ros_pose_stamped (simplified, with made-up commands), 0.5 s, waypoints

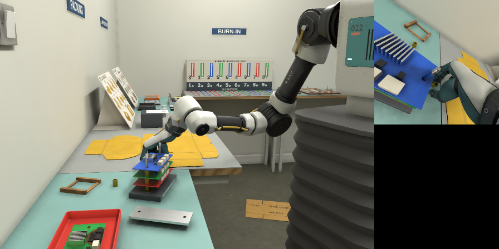R 421 -432 817, 0 0 -100, 78 -63 0, 25, tips 15 27 125, 24 67 126, 6 67 125, -10 40 66, -21 39 59. Base. Camera 757 500 1190, -42 -88 -22, -90 43 0
pose: {position: {x: 0.4211, y: -0.4316, z: 0.8167}, orientation: {x: 0.903, y: 0.429, z: -0.002, w: 0.000}}
gripper: {position: 0.0248}
thumb: {thumb_x: 0.0151, thumb_y: 0.0269, thumb_z: 0.1247}
index: {index_x: 0.0235, index_y: 0.0667, index_z: 0.1256}
middle: {middle_x: 0.0060, middle_y: 0.0668, middle_z: 0.1253}
ring: {ring_x: -0.0099, ring_y: 0.0403, ring_z: 0.0662}
little: {little_x: -0.0214, little_y: 0.0394, little_z: 0.0594}
base: {forward: 0.0000, left: 0.0000, turn_left: 0.000}

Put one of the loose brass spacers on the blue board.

pose: {position: {x: 0.4207, y: -0.4315, z: 0.8165}, orientation: {x: 0.903, y: 0.429, z: -0.002, w: 0.000}}
gripper: {position: 0.0098}
thumb: {thumb_x: 0.0152, thumb_y: 0.0355, thumb_z: 0.1248}
index: {index_x: 0.0236, index_y: 0.0578, index_z: 0.1257}
middle: {middle_x: 0.0060, middle_y: 0.0594, middle_z: 0.1253}
little: {little_x: -0.0211, little_y: 0.0394, little_z: 0.0596}
base: {forward: 0.0001, left: 0.0001, turn_left: 0.000}
